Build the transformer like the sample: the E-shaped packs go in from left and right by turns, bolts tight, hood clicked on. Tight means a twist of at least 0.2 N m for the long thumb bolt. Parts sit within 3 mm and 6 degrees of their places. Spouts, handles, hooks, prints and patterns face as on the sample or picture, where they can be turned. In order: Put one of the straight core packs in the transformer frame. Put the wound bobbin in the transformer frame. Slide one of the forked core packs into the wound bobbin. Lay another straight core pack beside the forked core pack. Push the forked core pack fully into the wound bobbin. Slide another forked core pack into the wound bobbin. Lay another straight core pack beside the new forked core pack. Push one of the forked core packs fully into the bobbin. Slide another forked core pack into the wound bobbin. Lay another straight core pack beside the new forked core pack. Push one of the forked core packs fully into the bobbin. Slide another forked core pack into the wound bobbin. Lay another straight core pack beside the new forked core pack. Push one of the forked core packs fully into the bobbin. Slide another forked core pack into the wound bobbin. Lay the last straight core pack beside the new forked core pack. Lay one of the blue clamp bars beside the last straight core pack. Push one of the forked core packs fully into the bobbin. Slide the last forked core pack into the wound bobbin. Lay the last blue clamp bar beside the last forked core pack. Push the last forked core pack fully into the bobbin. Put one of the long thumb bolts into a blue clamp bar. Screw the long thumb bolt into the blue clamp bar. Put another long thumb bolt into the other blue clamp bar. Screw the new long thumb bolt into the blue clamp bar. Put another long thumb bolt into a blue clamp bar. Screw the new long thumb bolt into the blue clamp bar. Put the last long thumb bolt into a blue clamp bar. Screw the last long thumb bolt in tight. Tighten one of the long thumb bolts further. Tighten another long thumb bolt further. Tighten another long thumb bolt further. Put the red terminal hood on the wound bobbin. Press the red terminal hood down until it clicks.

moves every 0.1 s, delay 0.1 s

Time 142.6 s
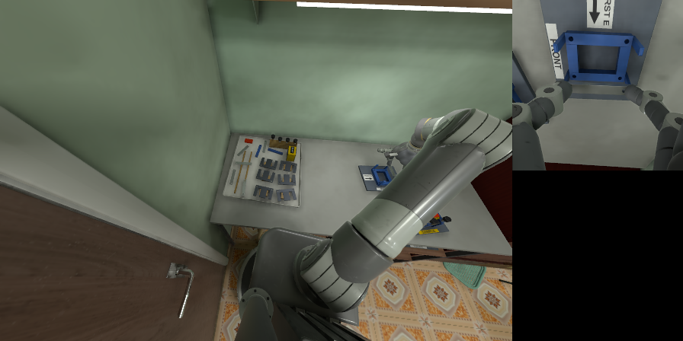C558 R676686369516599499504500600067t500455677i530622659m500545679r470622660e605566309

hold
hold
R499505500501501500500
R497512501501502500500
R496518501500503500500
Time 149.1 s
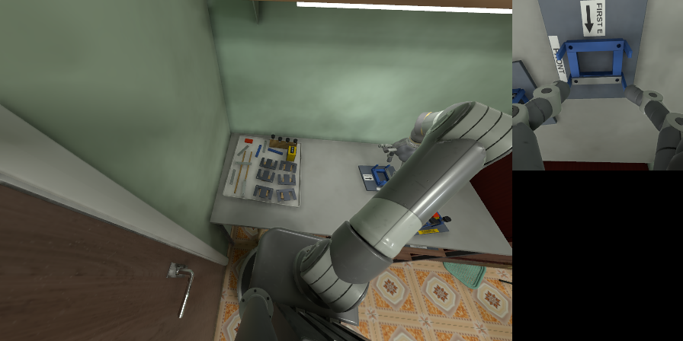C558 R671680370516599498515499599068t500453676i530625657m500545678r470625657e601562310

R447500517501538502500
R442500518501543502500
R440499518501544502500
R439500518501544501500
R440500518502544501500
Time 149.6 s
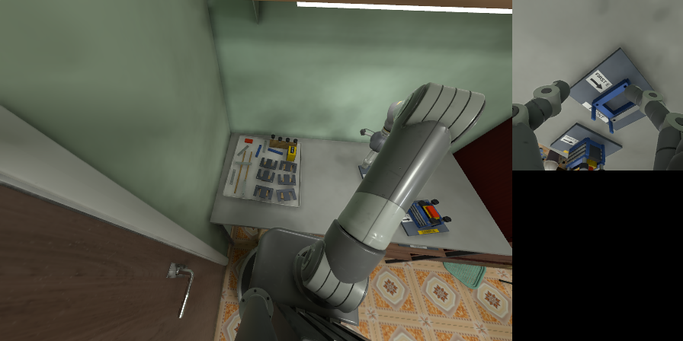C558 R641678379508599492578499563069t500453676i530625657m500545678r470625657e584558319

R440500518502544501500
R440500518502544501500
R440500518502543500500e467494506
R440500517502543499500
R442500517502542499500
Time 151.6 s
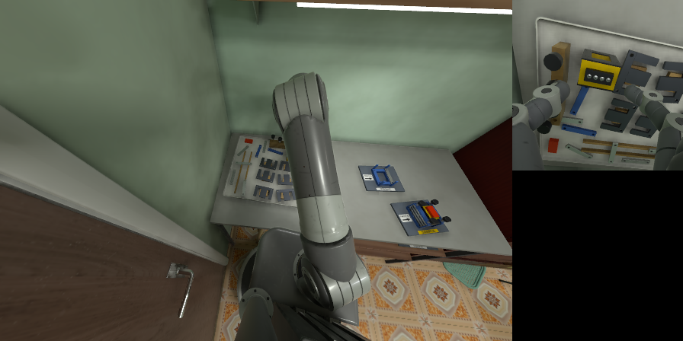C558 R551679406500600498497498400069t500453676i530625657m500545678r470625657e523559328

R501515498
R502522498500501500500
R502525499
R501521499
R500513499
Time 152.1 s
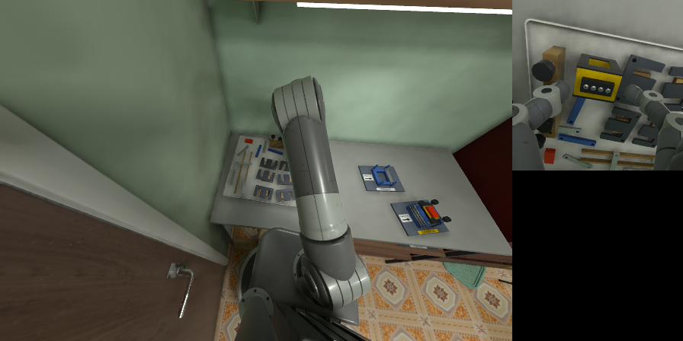C558 R552688406500600498497498400069t500453676i530625657m500545678r470625657e523563331

R500505500
hold
hold
hold
Rt500505500m500495500
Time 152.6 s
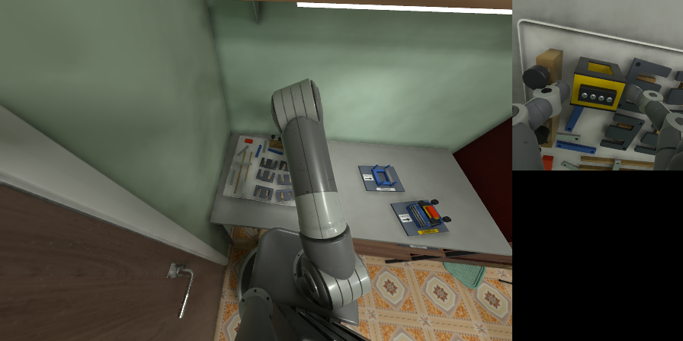C558 R552691406500600498497498400069t500453676i530625657m500545678r470625657e523564332

hold
Rm500495500
Rt500505500m500495500
Rt500500501m500495500
Rt500501500m500498500
Rt500506499i500497503m500491498r500497503
Rt500512498i500493506m500483496r500493506
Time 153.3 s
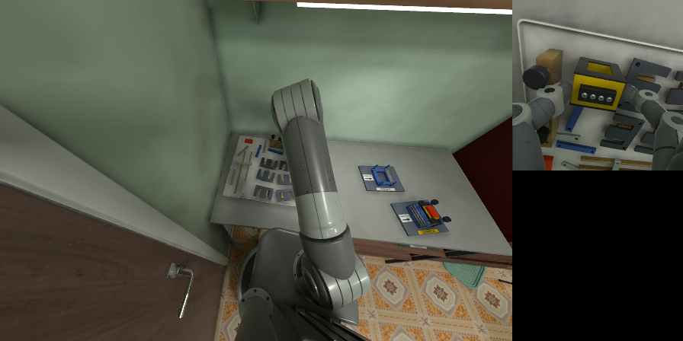C558 R552691406500600498497498400060t500457676i530625657m500539678r470625657e523564332

Rt500515497i500493506m500479495r500493506
R500500500i500492506m500479495r500492506
Rt500515497i500492506m500478495r500492506
Ri500492506r500492506
Ri500492505r500492505
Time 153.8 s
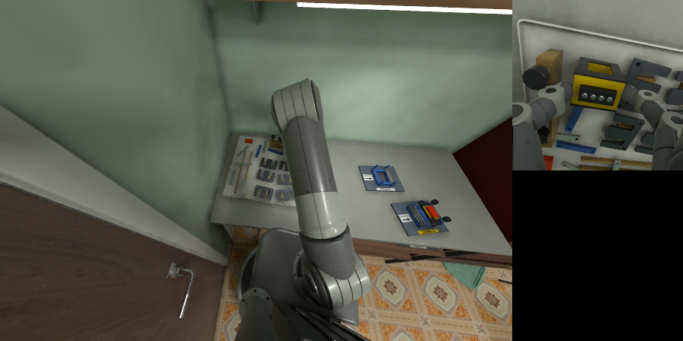C558 R552691406500600498497498400056t500459676i530614665m500538678r470614665e523564332

Ri500492505r500492505
R500498500i500492505r500492505
R500490500i500492505r500492505
R501480500i500492504r500492504
R502467499
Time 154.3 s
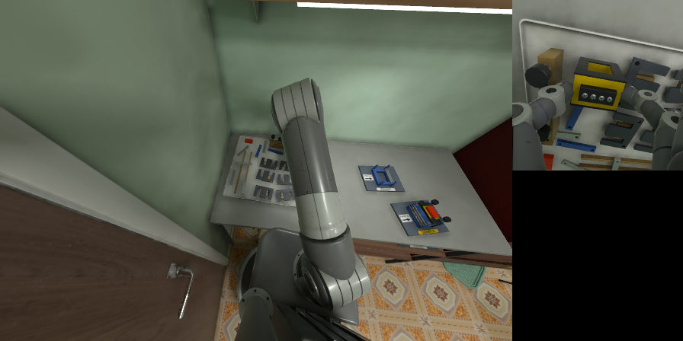C558 R552689405500600498497498400056t500459676i530602673m500538678r470602673e522564331

R506460498
R517468494i500496502r500496502
R531482490e519488494
R547493486
R558497484
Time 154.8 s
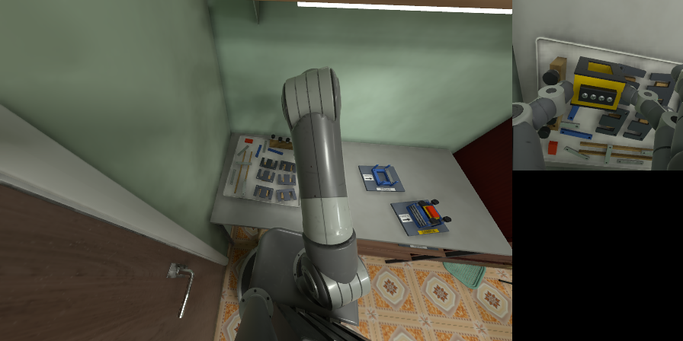C558 R562674402500600498497498400056t500459676i530595676m500538678r470595676e527555326

R561498482
R561499481
R561499481
R562498481
R562498481
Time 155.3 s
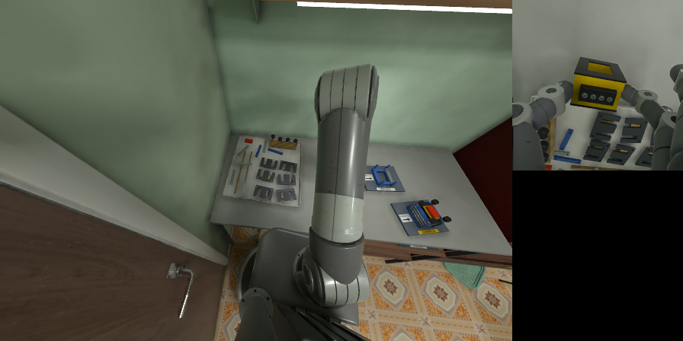C558 R596674392500600498497498400056t500459676i530595677m500538678r470595677e543553326

R562499481
R561499481
R561498482
R561498481
R561499481
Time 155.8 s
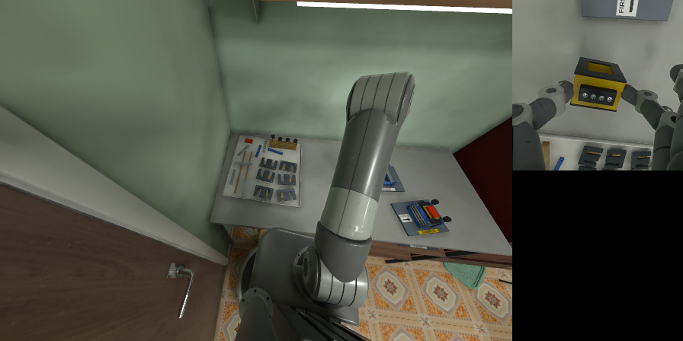C558 R631674381500600498497498400056t500459676i530595677m500538678r470595677e562557328

R562499481
R561499481
R558498482
R551498484
R537498489
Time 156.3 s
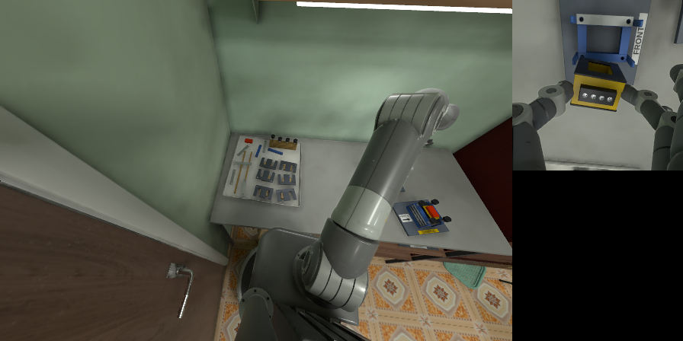C558 R664674371500600498497498400056t500459676i530595677m500538678r470595677e583567327

R522499493
R509498497
hold
R499498501
hold
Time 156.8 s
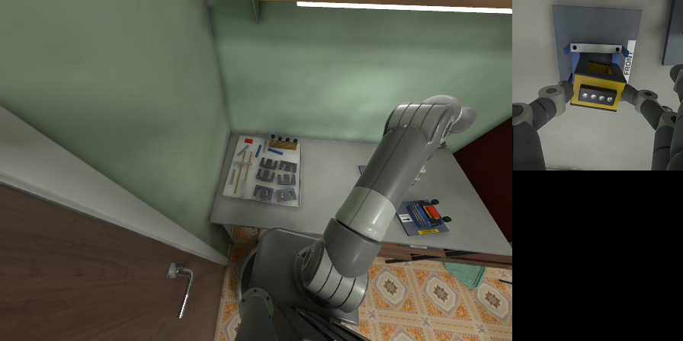C558 R673674368500600498497498400056t500459676i530595677m500538678r470595677e591571325

hold
R500499500500499500500
R501503500499497502500
R501510500498494504500
R502518501496491505500
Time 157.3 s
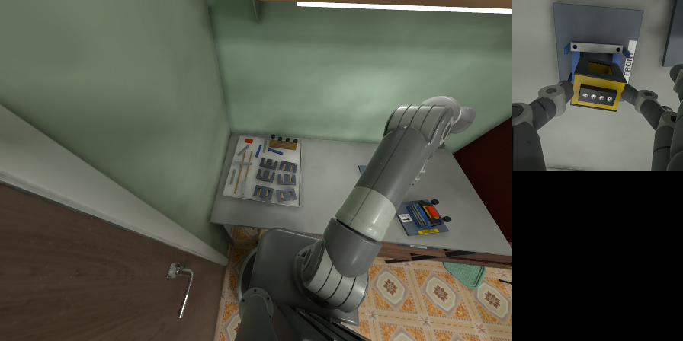C558 R673676369498600497500497400056t500459676i530595677m500538678r470595677e593572325

R503521502495490505500
R502517502497493504500
R501510500
R500503499
hold
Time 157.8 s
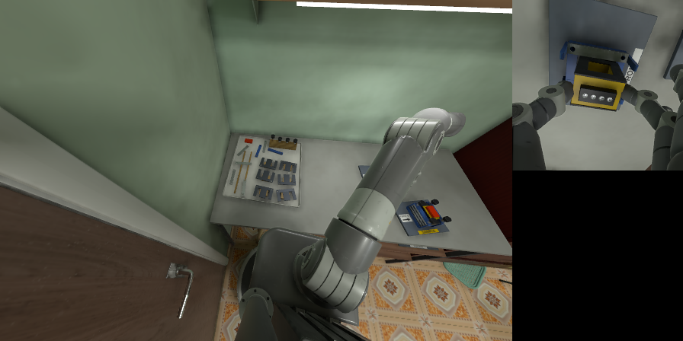C558 R674685369492599491512492401056t500459676i530595677m500538678r470595677e599584327

R502499501
R504498500
R501499499500500498500
R498499499500499496500
R496499500500499495500
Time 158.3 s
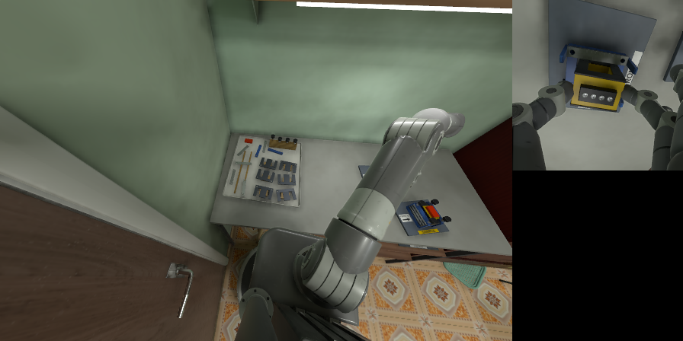C558 R674685369494599491512492401056t500459676i530595677m500538678r470595677e599584327

R496499500500500495500
R498499501
R499499502
R499499503
hold
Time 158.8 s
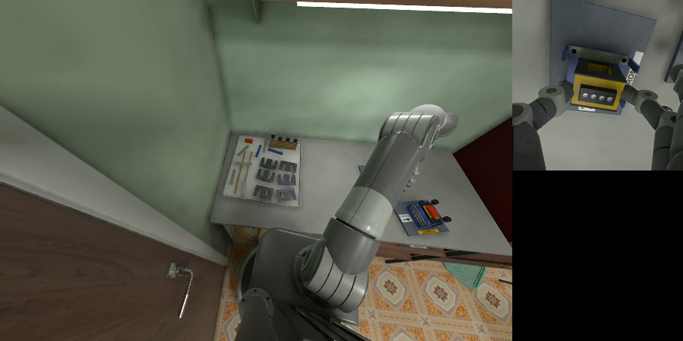C558 R674685370500600491512491401056t500459676i530595677m500538678r470595677e595581328

R499499500501500499500
R499499499503500499500
R499499498504500500500
R499499497504500500500
R500500498503500500500
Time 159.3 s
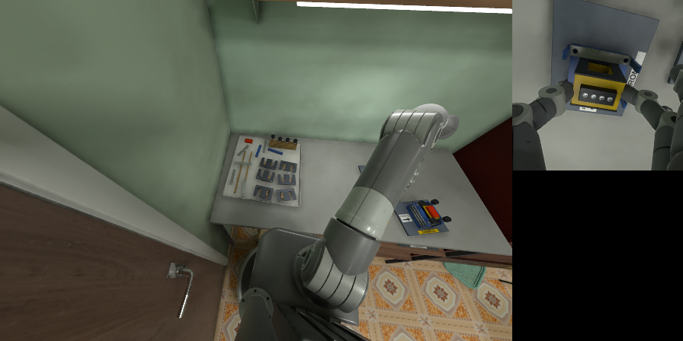C558 R673686369500600495512495401056t500459676i530595677m500538678r470595677e594578328

R500501498502500500500
hold
hold
hold
hold
R500500500
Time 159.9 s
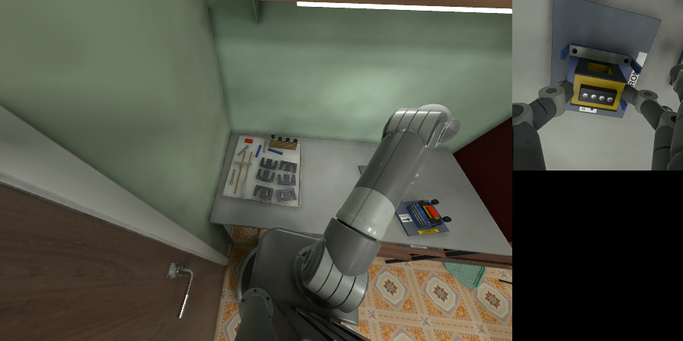C558 R673687369500600497512497401056t500459676i530595677m500538678r470595677e594577327

R500503500
R500505500500500501500
R500504500e505502498
hold
R499500500
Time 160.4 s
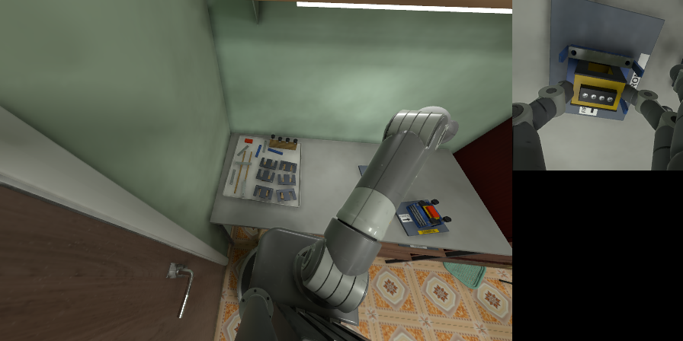C558 R673689369499600497512497401056t500459676i530595677m500538678r470595677e595578326

R499499500
hold
R500500500t500511498m500483496
Rt500504499m500494499
Rt500499500m500501500
Rt500498500m500502500
Rt500496500m500503500
Rt500496500m500503500
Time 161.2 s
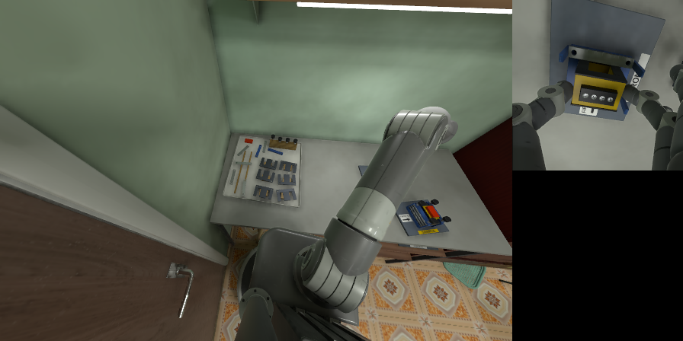C558 R673689369499600497512498401060t500457676i530595677m500541678r470595677e596578327

Rt500489500i500515492m500510500r500515492
Rt500491500i500522487r500520488
Ri500522486m500507500r500521487
Ri500515489r500516489
Rt500499500i500510492r500512491
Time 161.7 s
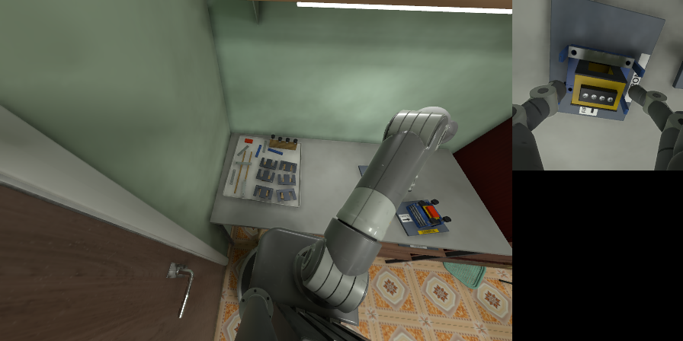C558 R673689369499600497512498401079t500448676i530616664m500550678r470615665e596578327

Ri500507494r500507494
hold
hold
Rr500504497
hold
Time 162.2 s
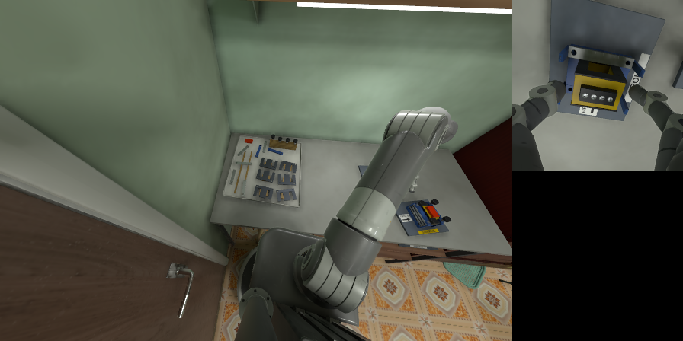C558 R673689369499600497512498401080t500447676i530624657m500551678r470621660e596578327

Rr500503497
hold
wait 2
R498492499t500509500m500492500
R495486499500499500500t500512500m500488500
R485487498500497500500t500512500m500488500
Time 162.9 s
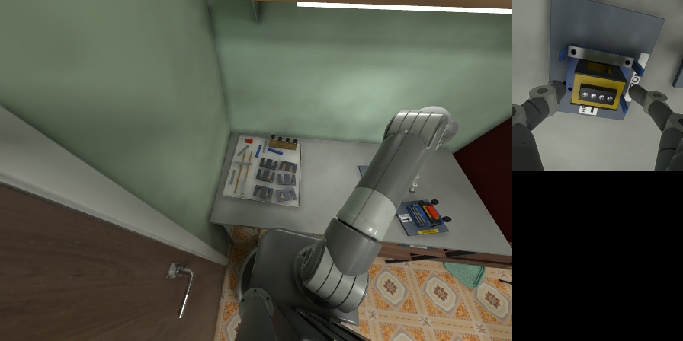C558 R673688369499600497512498401078t500448676i530624657m500550678r470625657e595577326

R472492497500494500500t500512500m500488500
R455496495500491500500t500512500m500487500
R442498493500488500500t500512500m500487500
R436499491500486500500t500512500m500487500
R436500491500486500500t500512500m500494500
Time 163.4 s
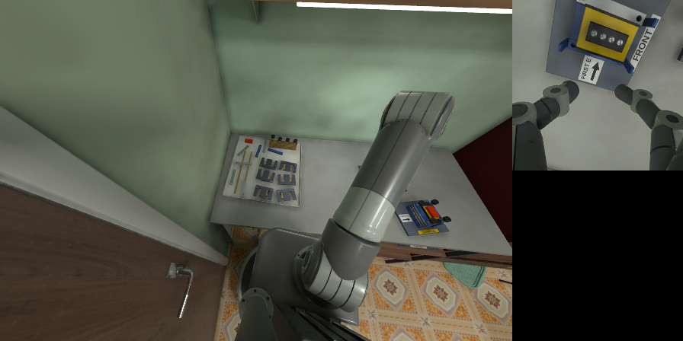C558 R654684366500600498526498404041t500466676i530624657m500530679r470625657e582562324

R435500492499487500500t500505500m500494500
R435500492499487501500t500505500m500496500
R435500492500486501500t500503499i500500501m500493498r500499501
R436500491500486501500t500510497i500495504m500484494r500494505
R436500491499487501500t500503499i500499501m500495498r500500501e475481483
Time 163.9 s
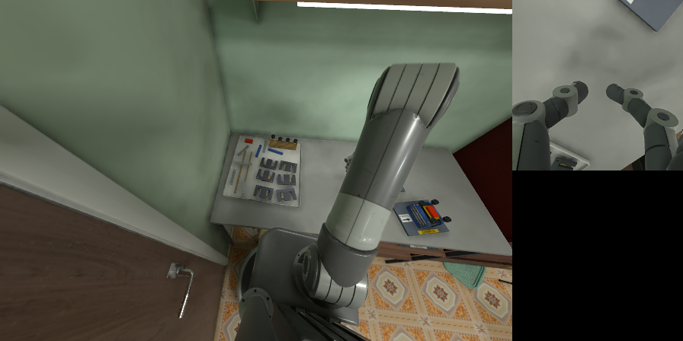C558 R617684362501600499551499414021t500476676i530625657m500520678r470625657e563546316

R435500492499487501500t500507498i500497502m500491497r500496504
R436500492500486501500t500497501i500503497m500508503r500503497
R436500491500486500500i500505496
R435500491500486500500t500496502i500505496r500503497
R435500492499487501500
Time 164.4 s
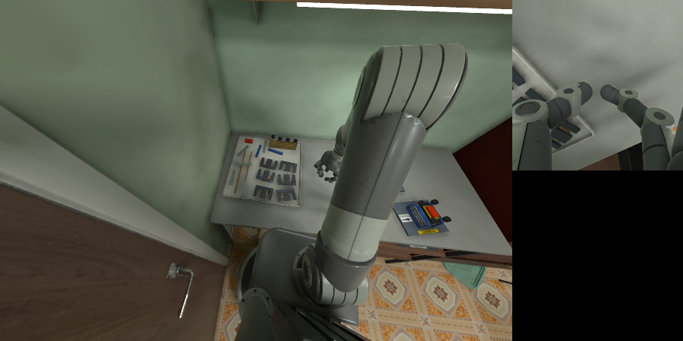C558 R581684357501600500572499431012t500480675i530618663m500516677r470623659e548537307

R436500492499487501500i500505496
R436500492500486501500
R435500491500486501500
R436500492500487501500
R436500492500487501500
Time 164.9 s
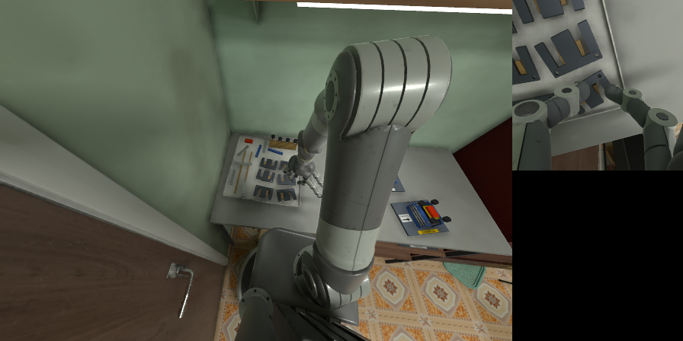C558 R545684353501600500588499452018t500478676i530623659m500519678r470625657e534533299

R438500492500487501500
R448500493500489501500
R460502494500491501500
R477507497500495501500
R490511499500498501500
